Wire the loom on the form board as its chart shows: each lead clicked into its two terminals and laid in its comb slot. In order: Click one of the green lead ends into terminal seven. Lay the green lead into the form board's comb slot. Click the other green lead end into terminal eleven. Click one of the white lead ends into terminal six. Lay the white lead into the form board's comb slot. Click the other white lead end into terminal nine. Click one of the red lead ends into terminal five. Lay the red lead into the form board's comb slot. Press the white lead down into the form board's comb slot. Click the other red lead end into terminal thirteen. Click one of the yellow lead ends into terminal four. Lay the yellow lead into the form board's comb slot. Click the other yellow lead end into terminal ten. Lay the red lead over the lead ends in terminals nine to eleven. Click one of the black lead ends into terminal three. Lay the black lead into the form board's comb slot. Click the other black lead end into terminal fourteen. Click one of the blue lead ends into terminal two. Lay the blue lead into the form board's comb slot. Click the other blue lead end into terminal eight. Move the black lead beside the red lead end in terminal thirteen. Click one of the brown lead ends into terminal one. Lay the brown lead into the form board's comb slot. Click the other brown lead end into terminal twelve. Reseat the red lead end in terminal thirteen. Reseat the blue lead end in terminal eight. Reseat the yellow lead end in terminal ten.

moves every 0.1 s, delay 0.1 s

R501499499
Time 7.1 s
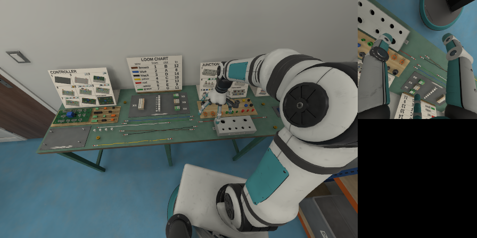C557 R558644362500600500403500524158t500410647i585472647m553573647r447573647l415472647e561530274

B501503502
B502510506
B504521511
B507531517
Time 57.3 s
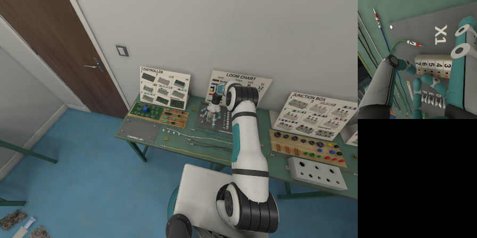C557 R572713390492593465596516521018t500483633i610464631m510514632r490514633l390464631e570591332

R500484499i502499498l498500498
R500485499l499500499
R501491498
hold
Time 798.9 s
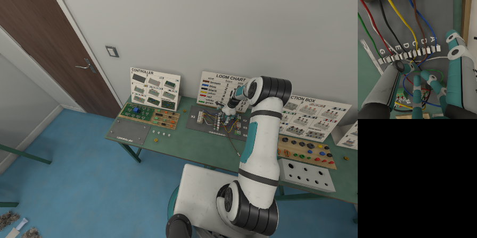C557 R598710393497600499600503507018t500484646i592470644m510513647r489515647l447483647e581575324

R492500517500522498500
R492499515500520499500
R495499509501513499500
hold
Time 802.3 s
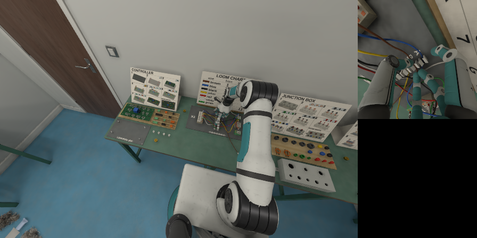C557 R594716401500600500597500476016t500472647i556482649m507507647r493507648l400467635e579583328

R501505499i497501499m498500500l497500499
R501505499i497501499l498499499
R500505499i497501499l498499499
R500505499i497501499l498499499
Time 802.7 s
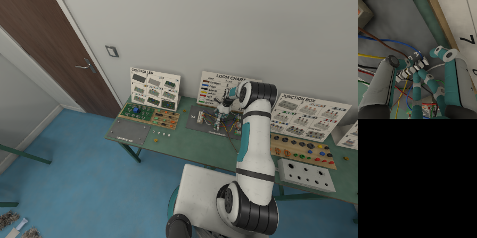C557 R594718401500600500597500476016t500472647i552483648m507507647r493507648l397466634e579585328

R500505499i497501499l498499499
R501503499l498499499
Rl498499499
Ri499500500l497499499
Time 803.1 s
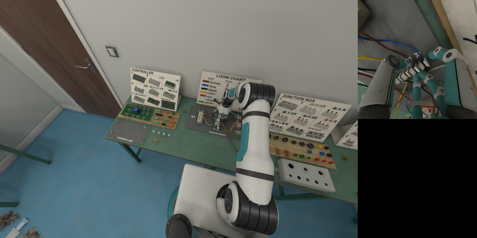C557 R594719401500600500597500476015t500472647i549484647m506506647r493506647l394465633e579586329

Rl497499498
Rl497499498
Rl497499498
hold
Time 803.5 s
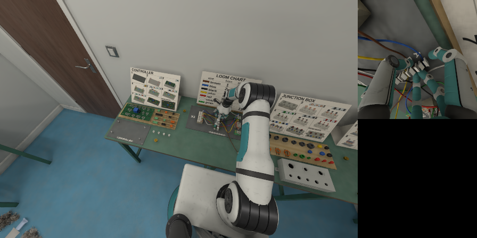C557 R594719401500600500597500476015t500472647i549484647m506506647r493506647l390464630e579586329

hold
hold
hold
R500501498
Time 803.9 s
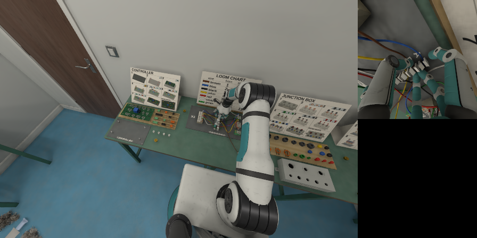C557 R594719401500600500597500476015t500472647i549484647m506506647r493506647l389464630e579586329

R499501497
R499500497
R500498497
R500494497
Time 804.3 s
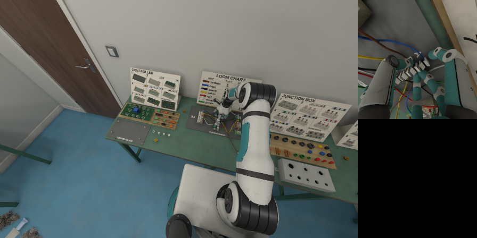C557 R594719400500600500597500476015t500472646i549484647m507507647r494507647l389464630e579585328

R500491498
R500488499r502500499
R501486499
R501480499
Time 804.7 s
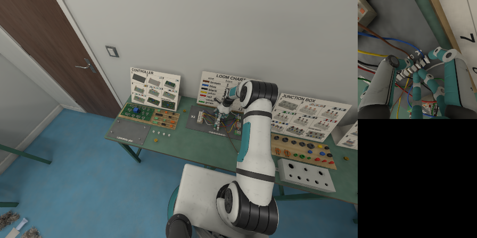C557 R594714400500600500597500476016t500472646i549484647m507507647r493507647l389464630e579581327

R501474498
R501468498
R501467497499498500500
R501471495499489500500
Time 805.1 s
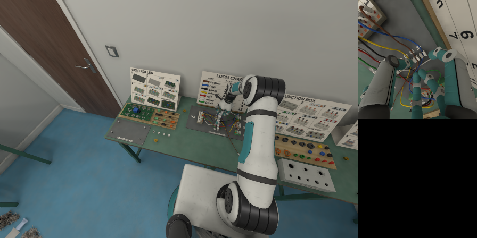C557 R594701399500600500598500479016t500472646i549484647m507507647r493507647l389464630e578573323

R501477492500479500500
R502482490500469501500
R502486489500462501500
R502488488500460500500
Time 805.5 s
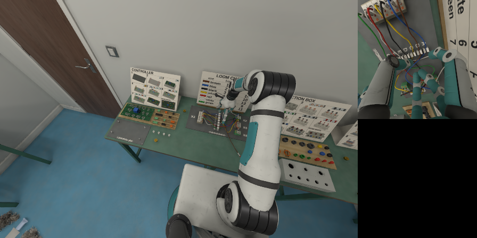C557 R595694396500600500598500520016t500472646i549484647m507507647r493507647l389464630e578566319

R502489488500462500500
R501493492500476500500
hold
hold
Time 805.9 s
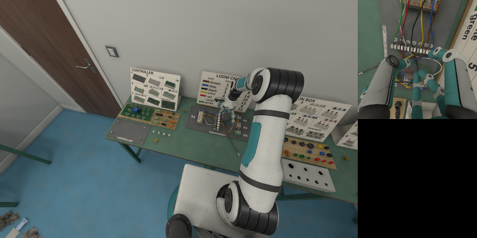C557 R595692393500600500585500553016t500472646i549484647m507507647r493507647l389464630e578563317

hold
hold
R501499499500500500500i504499500
Ri508498500
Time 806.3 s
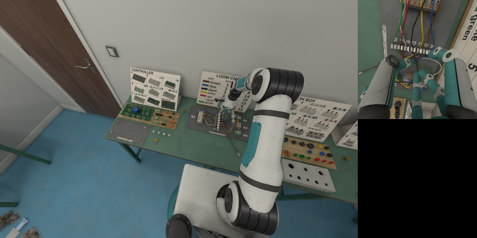C557 R595692393500600500585500553016t500472646i551484647m507507647r493507647l389464630e578563317

Ri508498500
Ri508497500
Ri508497500
Ri508497500
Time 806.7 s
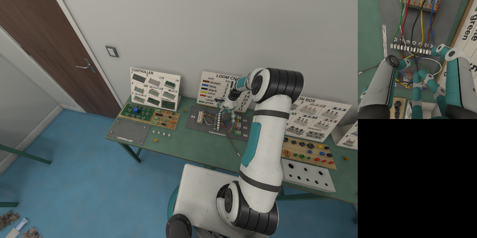C557 R595692393500600500585500553016t500472646i559481647m507507647r493507647l389464630e578563317

Ri508497499
Ri507498499
Ri506498500
hold
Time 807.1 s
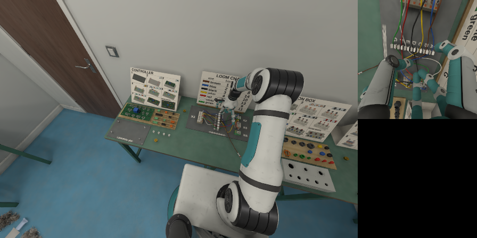C557 R595692393500600500585500553016t500472646i570477647m507507647r493507647l389464630e578563317

Ri503499500
Ri503499500
Ri503499500
R500500499500502500500i503499500
R500507503500515500500i503499500
R500514508500530500500i503499500
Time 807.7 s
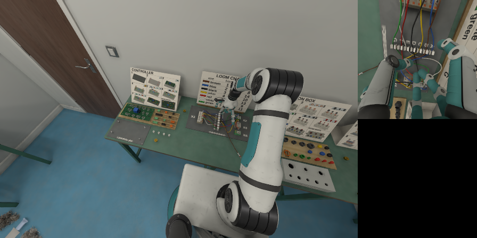C557 R595694395500600500592500539016t500472646i574476647m507507647r493507647l389464630e578564318

R500519511500536500500i503499500
R500519511500537500500i503499500
R500519509500536500500
R500519507501532500500
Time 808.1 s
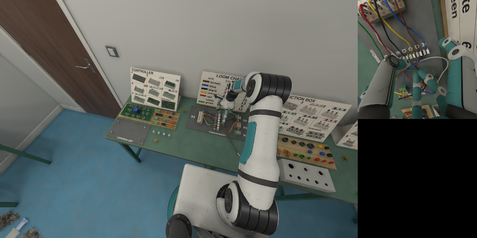C557 R594703399500600499599500486016t500472646i578475647m507507647r493507647l389464630e578573323

R500519504501519500500
R500518502
R500518501500501500500
R500518499
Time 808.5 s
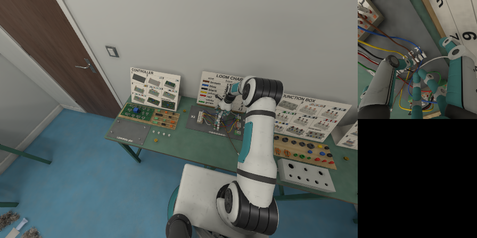C557 R594710401500600499597500475016t500472646i578475647m507507647r493507647l389464630e579579326

R501514498
R501509498
R501507499
R501506499
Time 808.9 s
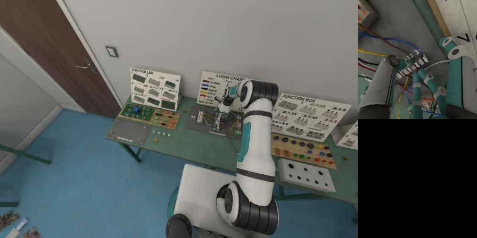C557 R594716400500600499597500475016t500472646i578475647m507507647r493507647l389464630e579583328

R501505499
R501505499
R500505499
R500505498
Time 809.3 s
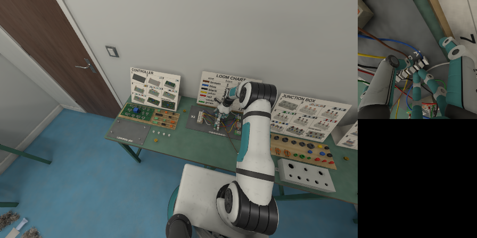C557 R594718400500600499597500475016t500472646i578475647m507507647r493507647l389464630e579585328

R500504498
R501502497
R500501496
R500501495
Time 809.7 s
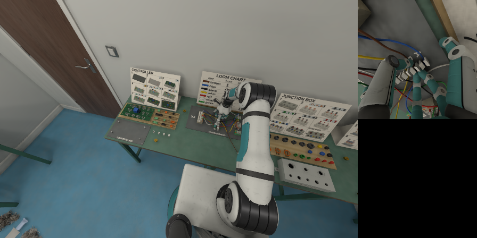C557 R594719400500600499597500475015t500472647i578475647m507506647r494506647l389464630e579585329

R499500494
R499500494
R499500494
R500500494500500500500
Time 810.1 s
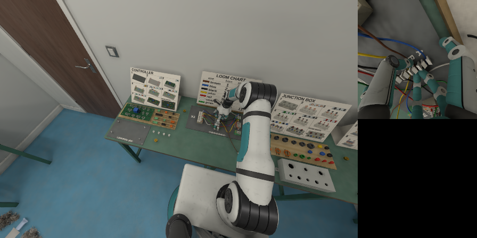C557 R594719398500600500597500475014t500472646i578475647m507506647r495506646l389464630e579584328

R500500495
hold
hold
hold
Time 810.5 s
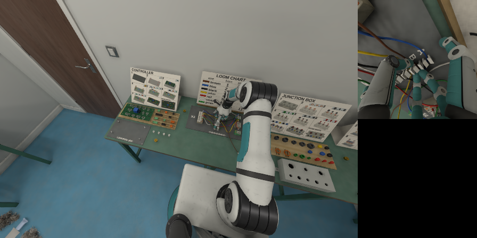C557 R594719398500600500597500475014t500472646i578475647m507506647r495506646l389464630e579583328

hold
hold
hold
hold
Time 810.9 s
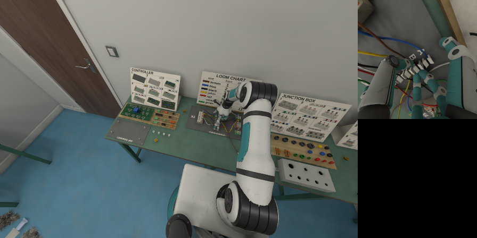C557 R594719398500600500597500475014t500472646i578475647m507506647r495506646l389464630e579583328

hold
R500496498
R500491498
R501488499
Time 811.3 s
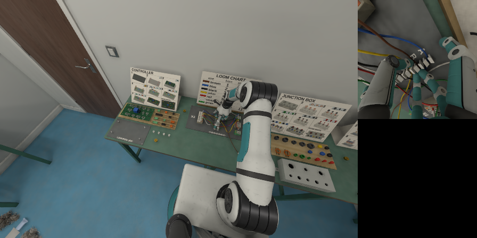C557 R594718397500600499597500475015t500472646i578475647m507507647r494507647l389464630e579582327

R501487499
R501483499
R500476499
R500469499
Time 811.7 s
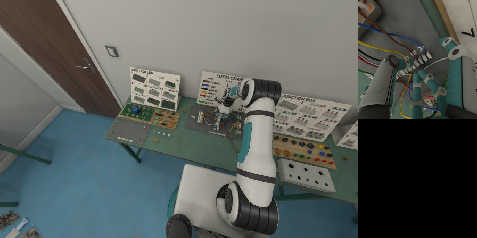C557 R594711398500600500597500475015t500472646i578475647m507507647r494507647l389464630e579577325

R501466498500498500500
R502468495500491500500
R503473492500482500500
R503480489500471500500
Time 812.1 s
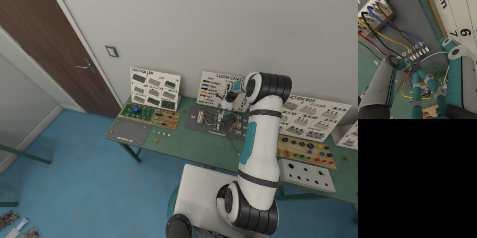C557 R594697396500600500600500494015t500472646i578475647m507507647r494507647l389464630e578568320

R503485487500462500500
R504487486499458500500
R504488487499460500500
R503493491500475501500
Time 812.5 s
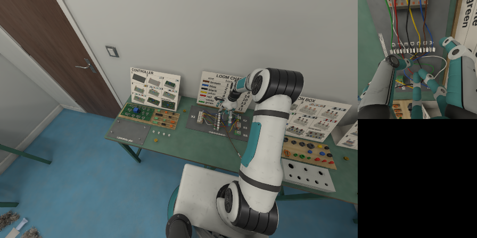C557 R595692391500600500589500545015t500472646i578475647m507507647r494507647l389464630e578562316

R501497496500491501500
hold
hold
hold
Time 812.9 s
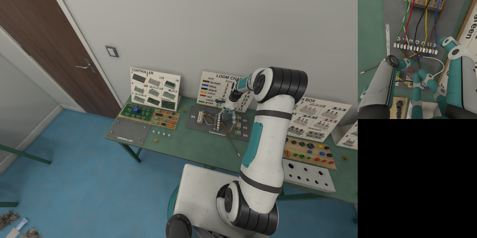C557 R595692390500600500585501553015t500472646i578475647m507507647r494507647l389464630e578561316

hold
Ri505498499m498501499r501501499l499500499
Rt500503492i532490485m507512487r493512488l499500500
Rt500499487i529491487m508513485r492513485
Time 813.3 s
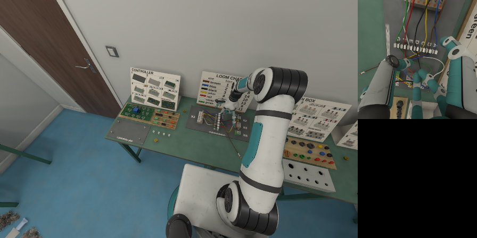C557 R595692390500600500585501552017t500473645i588471644m507508644r493508644l388463629e578561316

Rt500496489i521493488m512518490r488518490
Rt500490499i509497493m510515501r490515501
Rt500489507i506498495m509513507r491513507
Rt500489510m506509509r491512512
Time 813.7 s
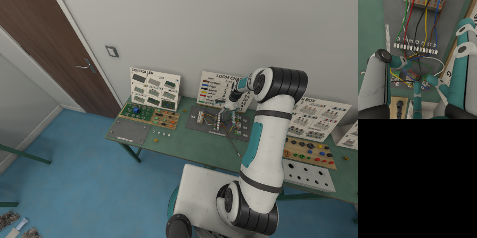C557 R595692390500600500585501552052t500464639i611464631m520527637r481527637l388463630e578561316

Rt500489508m508511509r493510509l500500499
Rt500490504m508510506r494509504
Rt500489502m508510503r493509502l499500499
Rt500489500m507510501r493510501l498499498
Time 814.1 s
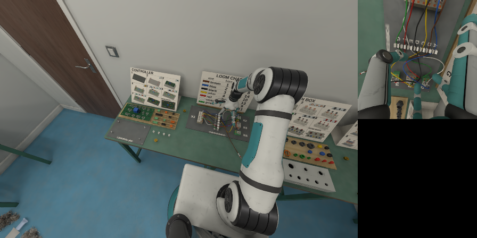C557 R595692390500600500585501552082t500451647i613463629m529540646r472539646l390464632e578561316

R502499495500503500500t500476500m498498500r504494497l497499497
R505499481500517500500t500483500m494492498r507490496
R507498467500532499500t500494500m493490497
R509498460500538499500t500505499m494491493r505493494
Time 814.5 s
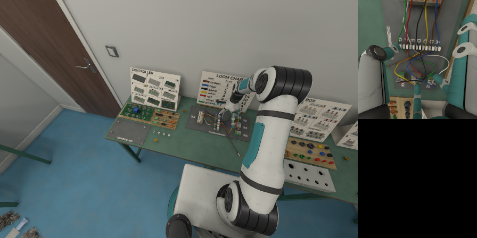C557 R597691383500600500595500530088t500431647i613463629m526536645r475534643l390464632e579557312

R509498459500539500500t500509499m494492490r505493491
R509498460500539500500t500510500m494492490r503496494
R508498461500539500500t500511500m497496494r503496494
R508499461500539500500t500511500m497497497r502496497
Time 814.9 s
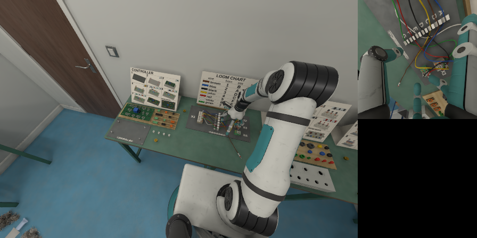C557 R601691365500600500594500465064t500445646i613463629m519526634r481526634l390464632e581550305

R508499460500539500500t500511500r502497498
R509498460500539500500t500511498
R508499461500539500500t500511494
R507503462500538500500t500511491
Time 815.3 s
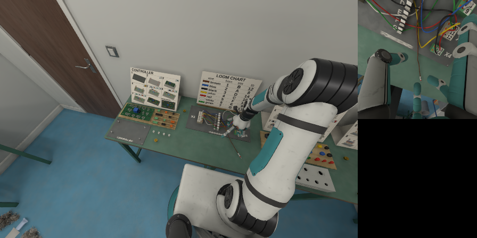C557 R604691350500600501564500424052t500458644i613463629m518525633r482524633l390464632e583544297

R506507463499538500500t500509490
R504511464499539500500t500506492
R503516465500539499500t500504496
R501520466500539499500t500502499m500499499
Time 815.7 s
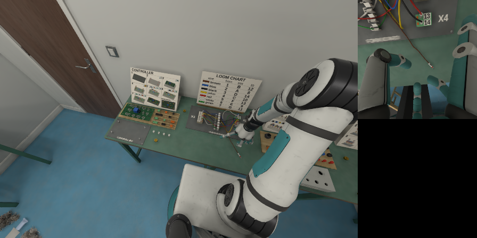C557 R607696335500600500512500401046t500468633i613463629m517525633r482524633l390464632e585542293

R500522469500536500500t500501501i499500501m498497499r502498499l498499498
R500523476500528500500t500499500i500500499m500499500r501500500l497499497
R500523484500519500500t500500499r501499499
R500524492500509500500t500501499m501501500r499501500l496499496
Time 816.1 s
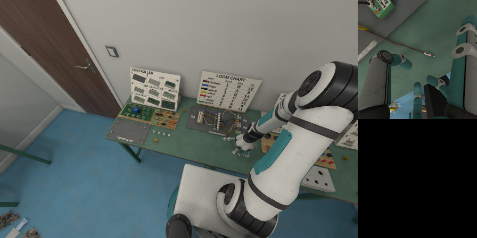C557 R606706325500600500469500405044t500468633i610464631m517523632r483524632l390464632e590547297

R500522497i502499498
R500512499i502499498
R500503499t500501500
Ri504499496
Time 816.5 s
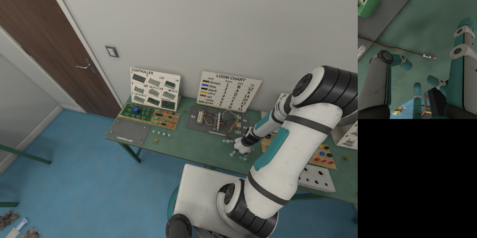C557 R606712324500600500467500406044t500470633i609464632m518524632r482524632l390464632e593551301

R500499498500500500500
R502502499
R506511500500502500500i503499497
R510519501500503500500
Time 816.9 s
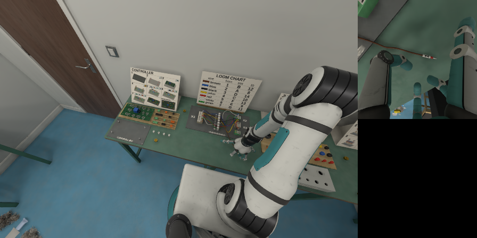C557 R608714324500600500466500406044t500470633i610464632m518524632r482524632l390464632e595553302

R510520501500503500500
R507516500500502500500
R504512499501502500500
R502510499
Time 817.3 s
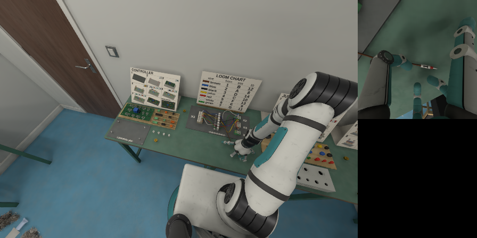C557 R611722325500600500463500407044t500470633i610464632m518524632r482524632l390464632e599560306

R503508500500501500500
R506506501500501500500
R511503502500502500500
R515501503500502499500
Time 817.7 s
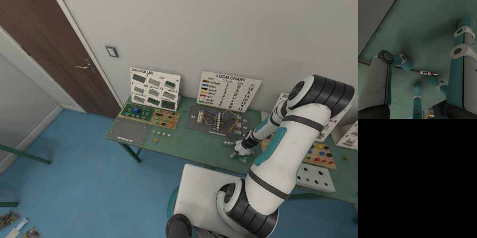C557 R614725326500600500460500408044t500470633i610464632m518524632r482524632l390464632e601563307

R516499504500502499500
R516499505500503500500
R517499506500503500500
R516499506500503500500
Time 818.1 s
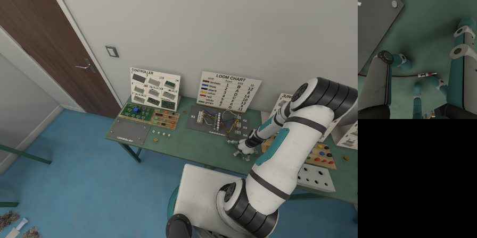C557 R620725328500600499457500410044t500470633i610464632m518524632r482524632l390464632e604564306

R515499507
R515499507500502500500
R515499507
R514499507501502500500
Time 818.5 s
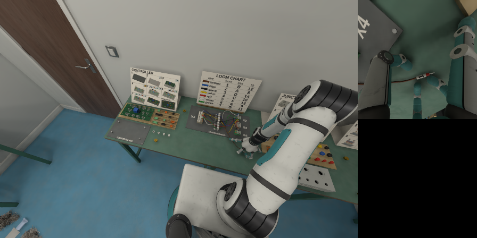C557 R627724332500600499454499411044t500470633i608466634m518524632r482524632l390464632e607566306

R509499505
Ri506495494
Ri508494492l498499498
Ri511492488
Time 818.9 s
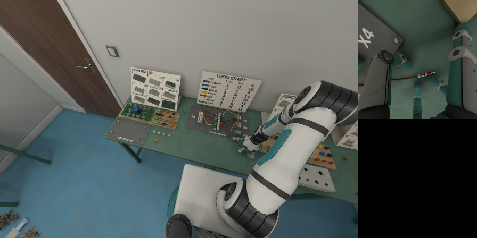C557 R629724333502600500453500412044t500470633i606469636m518524632r482524632l389465631e608565306

Ri510492489
Ri510491488l498498497
Ri512491487l497498497
Ri511491487
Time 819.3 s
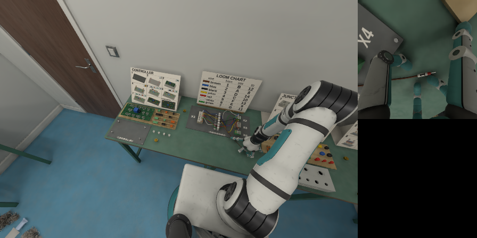C557 R629724333501600500453500412044t500470633i606468636m518524632r482524632l389464631e608565306

Ri513490484l497498496
Rl498499498
Ri512490485l499500499
Ri513490484
